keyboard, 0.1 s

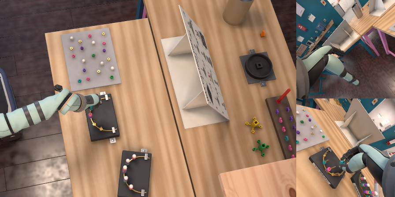R -49 1726 667, 0 100 1, 91 0 41, 7, tips 13 28 104, 20 49 105, 5 47 105. L -310 1559 1345, 0 100 0, -94 0 -34, 81, tips 13 10 103, 18 -89 104, 3 -90 105. Base. Camera 1874, 9 92 38, 100 -9 0

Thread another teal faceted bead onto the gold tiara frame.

R> d3 f12 s9 x7
